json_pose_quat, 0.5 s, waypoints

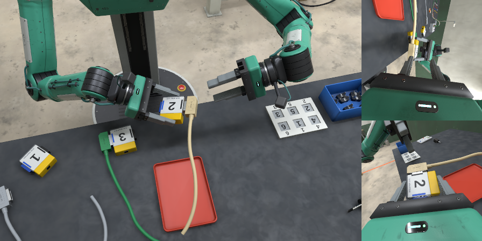R 512 88 113, 25 89 -37, 96 -28 -1, 79. L 520 200 181, 0 -94 -34, -11 -34 93, 46. Camera 1010 32 846, -53 8 -85, 15 99 0
{"right": {"position": [0.512, 0.088, 0.113], "rotation": [0.341, -0.662, -0.496, -0.447], "gripper": 0.079}, "left": {"position": [0.520, 0.200, 0.181], "rotation": [0.573, 0.817, -0.046, 0.034], "gripper": 0.046}}

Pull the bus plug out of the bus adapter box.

{"right": {"position": [0.511, 0.081, 0.145], "rotation": [0.361, -0.639, -0.481, -0.479], "gripper": 0.069}, "left": {"position": [0.520, 0.184, 0.175], "rotation": [0.574, 0.817, -0.045, 0.034], "gripper": 0.047}}
